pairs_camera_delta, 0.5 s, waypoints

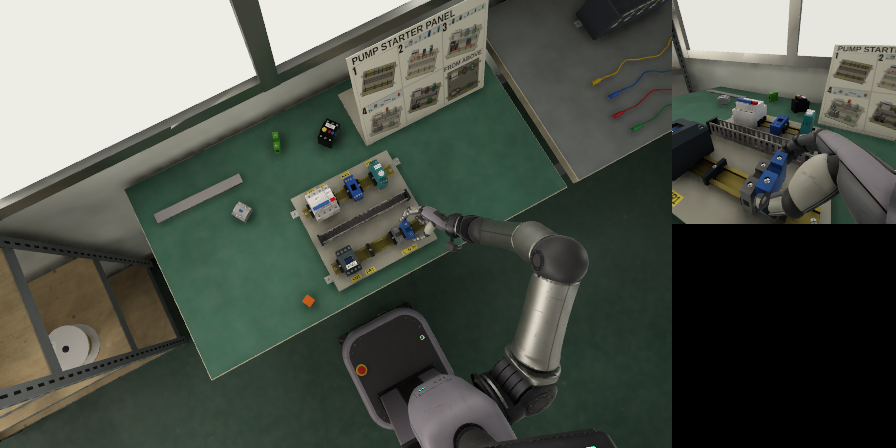R 204 12 1135, -63 43 64, -47 -87 14, 47, tips 13 7 104, 20 66 105, 6 67 105, -8 36 47. Base. Camera 1204, 0 -16 -99

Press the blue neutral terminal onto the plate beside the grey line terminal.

position x=-6 y=+3 z=+4 grip=-14 thumb thumb_x=+1 thumb_y=+23 thumb_z=-3 index index_x=-1 index_y=-13 index_z=-2 middle middle_x=+0 middle_y=-11 middle_z=-2 ring ring_x=+0 ring_y=+0 ring_z=+0
